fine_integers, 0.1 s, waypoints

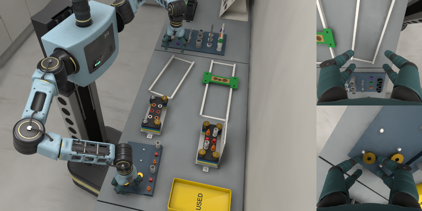R 444 -353 24, 0 0 -100, 51 86 0, 35, tips 19 -26 131, 19 25 131, -19 25 131, -19 -25 131. L 296 355 171, 0 0 -100, -96 -27 0, 67, tips 19 41 131, 19 -41 131, -19 -41 131, -19 41 131. Base. Camera 798 -768 1115, -31 58 -75, 88 47 1
44402,-35279,2417,-8318,-30268,-57,3489,1853,-2594,13142,1857,2515,13067,-1857,2549,13086,-1857,-2526,13089,29589,35458,17076,24989,-19037,-53,6656,1856,4135,13056,1857,-4141,13088,-1857,-4122,13103,-1857,4148,13099,0,0,0

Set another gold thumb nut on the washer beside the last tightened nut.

44359,-35282,2196,-8318,-30289,-63,3449,1853,-2588,13145,1857,2525,13061,-1857,2521,13072,-1857,-2519,13074,29554,35504,17068,24992,-19044,-14,6760,1856,4148,13054,1857,-4267,13092,-1857,-4124,13101,-1857,4307,13094,10,19,0
